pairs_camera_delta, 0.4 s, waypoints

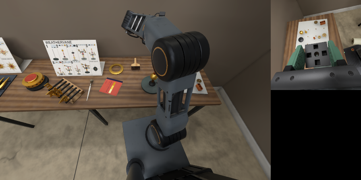R 138 -258 538, 84 26 47, 4 84 -54, 56. Base. Camera 718, 0 -54 -84

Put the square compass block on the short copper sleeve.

position x=+9 y=+73 z=+117 rotation rx=+0.0 ry=+0.0 rz=-0.1 grip=-10 | base forward=+0 left=+0 turn_left=+0.0
